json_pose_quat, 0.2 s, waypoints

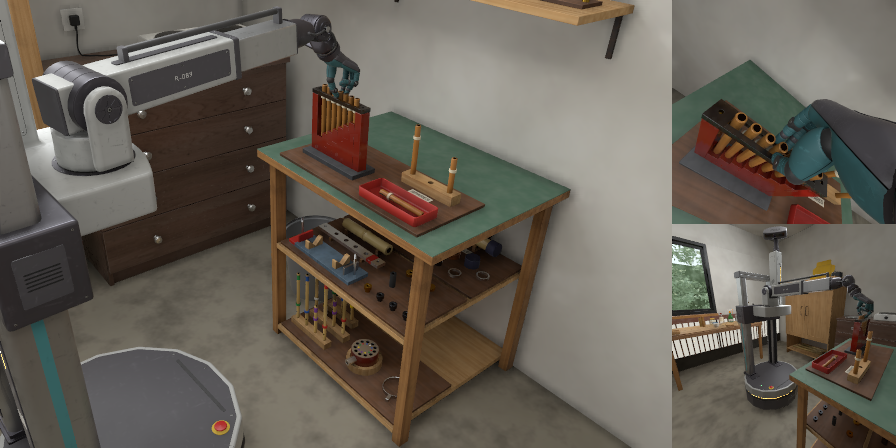R 806 87 230, -1 0 -100, 100 -5 -1, 11, tips 15 35 121, 23 62 122, 6 61 122, -8 31 78, -18 32 70. Base. Camera -367 -1175 828, 58 63 -52, 75 -67 4
{"arm": {"position": [0.806, 0.087, 0.230], "rotation": [0.004, -0.723, -0.691, 0.002], "gripper": 0.011, "thumb": [0.015, 0.035, 0.121], "index": [0.023, 0.062, 0.122], "middle": [0.006, 0.061, 0.122], "ring": [-0.008, 0.031, 0.078], "little": [-0.018, 0.032, 0.070]}, "base": [0.000, 0.000, 0.000]}

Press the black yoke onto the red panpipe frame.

{"arm": {"position": [0.806, 0.086, 0.217], "rotation": [0.006, -0.723, -0.691, 0.005], "gripper": 0.008, "thumb": [0.016, 0.039, 0.120], "index": [0.023, 0.060, 0.122], "middle": [0.006, 0.060, 0.121], "ring": [-0.008, 0.031, 0.075], "little": [-0.017, 0.032, 0.068]}}
